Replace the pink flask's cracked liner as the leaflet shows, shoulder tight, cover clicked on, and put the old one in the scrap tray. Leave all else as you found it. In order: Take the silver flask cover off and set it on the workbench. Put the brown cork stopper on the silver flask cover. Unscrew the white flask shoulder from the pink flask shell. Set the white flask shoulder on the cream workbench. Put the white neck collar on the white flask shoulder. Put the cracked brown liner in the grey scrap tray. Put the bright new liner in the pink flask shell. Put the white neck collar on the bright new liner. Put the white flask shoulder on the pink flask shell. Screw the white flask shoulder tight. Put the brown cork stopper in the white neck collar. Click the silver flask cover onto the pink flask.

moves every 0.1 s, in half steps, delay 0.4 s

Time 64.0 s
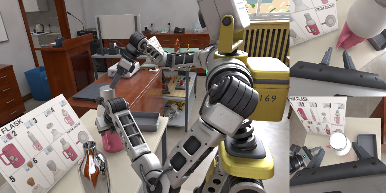C524 R457583477442582499499500600090e523576528 L450626445468579553586500552034e502617363

hold
R489516502 L495514511
R476532502501500498500 L488530523
R469544502 L483540530500498500500
R466546503 L482542531
R469542502 L484538528
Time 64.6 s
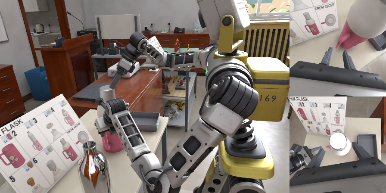C524 R456584477442581500499500600090e523577528 L450627446468579553586500551034e502618363

R474534501 L487530525
R480526500500498500500 L490524517
R486520499 L493518513
R493510500 L495508506
L499502502
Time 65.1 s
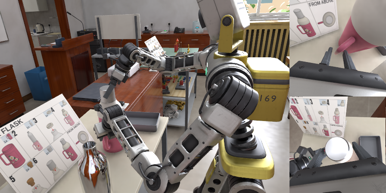C524 R448596478443582500499500600090e523581526 L445638454468579552585500552034e502618369

L500500500
R500500500500500500460 L500500500500500500466
R500500500500500500460
R500500500500500500460
R502500501500500500460
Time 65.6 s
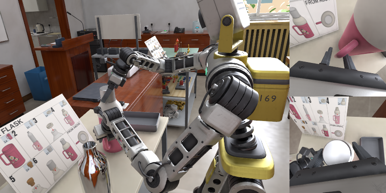C524 R446598478443582500499499600090e523582525 L445640455468579553585500552034e502618371

R502500501500500500490
R500500500500500500490
R500500500500500500490
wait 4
R500494500
R500490500
R502484501
R500480500
R500462500
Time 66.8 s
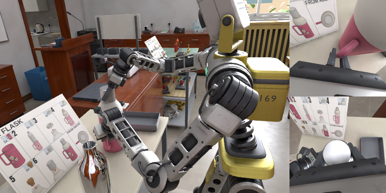C524 R446598478443582500499499600066e523582525 L444640455468579553585500552014e502618371

R504446498
R518432489500494500500
R536428477500486500500
R561458463500478500500
R578498450500474500500
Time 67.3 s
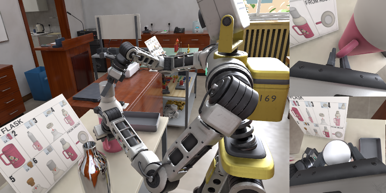C524 R446589478443582500498500600066e521578525 L444640455468579553585500552014e502618371

R577538452498474499500
R568566458498474499500
R555586466501472498500
R544594470501472498500
R532598476498474499500
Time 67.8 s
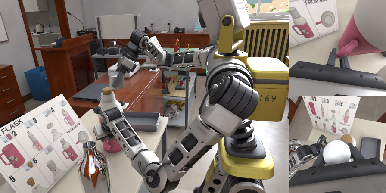C524 R463583467443582488479500598066e523577527 L444640455468579553585500552014e502618371

R527602480497474500500
R522604484500472500500
R519604487500472500500
R515604489500474500500
R511604491499474502500
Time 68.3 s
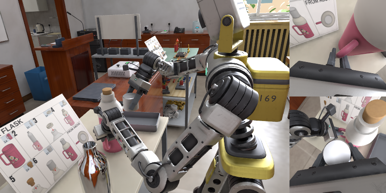C524 R474609460449582474454500589066e535591532 L444640455468579553585500552014e502618371

R507604493499474502500
R508604496500474500500
R506598495500476500500
R504588495500478500500
R504570498500486500500
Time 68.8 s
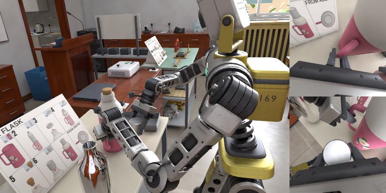C524 R478639457457582462433500574066e547600533 L444640455468579553585500552014e502618371

R502550501
R500530500
R500516500
hold
R500502500
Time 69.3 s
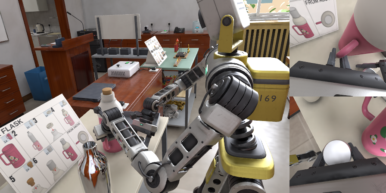C524 R479661456464582455422500562066e550605531 L444640455468579553585500552014e502618371

hold
hold
R500500500500500500522
hold
hold
hold
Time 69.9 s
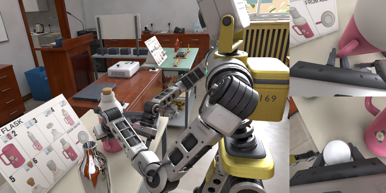C524 R479663456464582455422500562066e550606530 L444640455468579553585500552014e502618371

R500496503
R509478511
R520458524
R529436536500508500500
R531422542500520500500
R516410539500528500500e524460535
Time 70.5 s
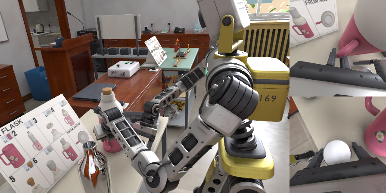C524 R479662457464582455422500562088e551605531 L444640455468579553585500552014e502618371

R498404533500530500491
R480400528500532500500
R472400524498532499494
R466402520498532499500
R461404519501532498493
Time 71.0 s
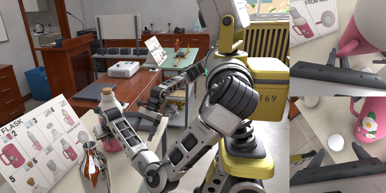C524 R485641467457582462433499574087e557595541 L444640455468579553585500552014e502618371

R458404517501532498500
R455404517500532500500
R453406518500532500500
R452408515500532500500
R451412514500532500500
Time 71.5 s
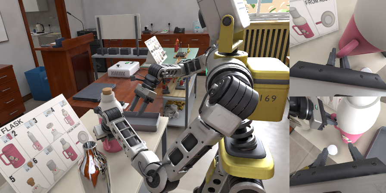C524 R476613473448582477459500591065e545589539 L444640455468579553585500552014e502618371

R453420513500530500500
R460440511502522501500
R468464506502514501500
R480484503500508500500
R492494501500504500500
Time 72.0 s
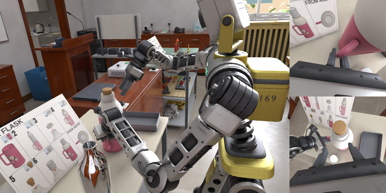C524 R463588477443582493489500599065e527578531 L444640455468579553585500552014e502618371

hold
hold
R500500500
hold
hold
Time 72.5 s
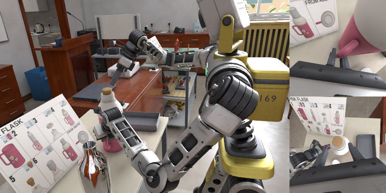C524 R457581478443582500499500600065e523574528 L444640455468579553585500552014e502618371

R487518501
R476536500
R471542499
R474538498499502502500
R478530499
R484522501
R492512501
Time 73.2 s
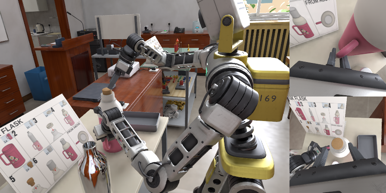C524 R453587478443582500499500600065e523577528 L444640455468579553585500552014e502618371

hold
hold
R500500500500500500460
R500500500500500500460
R500500500500500500460
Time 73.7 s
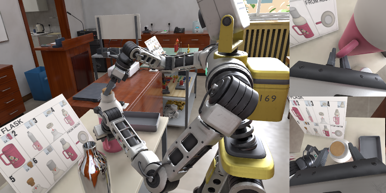C524 R449592478442582500500500600065e523579527 L444640455468579553585500552014e502618371

R502500501500500500490
R500500500500500500490
R500500500500500500490
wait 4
R500474500
R505448496500498500500
R532444479500490500500
R561456463500480500500
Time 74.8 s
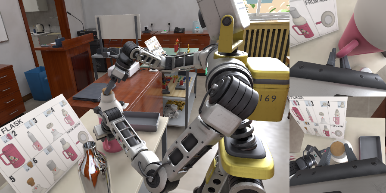C524 R449592478442582500500500600042e523579527 L444640455468579553585500552014e502618371

R576490456500476500500
R577528455501476498500
R569560459500476500500
R557580465498476499500
R547592472498476499500
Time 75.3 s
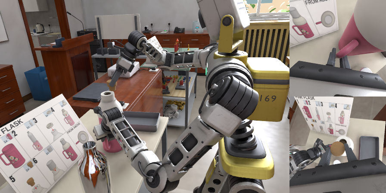C524 R461582471442581493487500599042e523575528 L444640455468579553585500552014e502618371

R536596477500476500500
R530600482500476500500
R526602484500476500500
R519602487500476500500
R514600491500478500500e546526509
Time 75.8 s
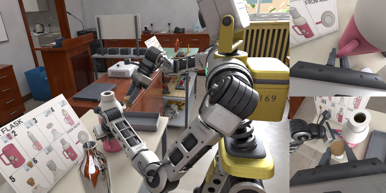C524 R475603462446582480465500594042e534588533 L444640455468579553585500552014e502618371

R512596494500478500500e539520508
R508586496500480500500e532518504
R504568498e521518498
R501548498500496500500
R501530498
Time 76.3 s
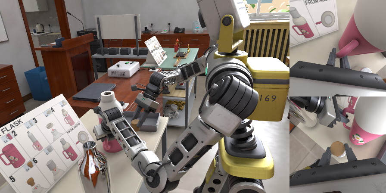C524 R481631459452582469445500584042e547597535 L444640455468579553585500552014e502618371

R500516500
hold
R500502500
hold
hold
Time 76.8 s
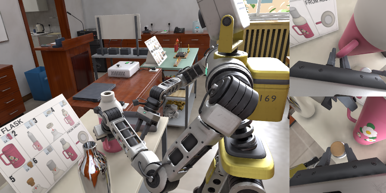C524 R481644459454582466441500580042e550601535 L444640455468579553585500552014e502618371

R500500500500500500522
hold
hold
hold
R502496501
R511480508
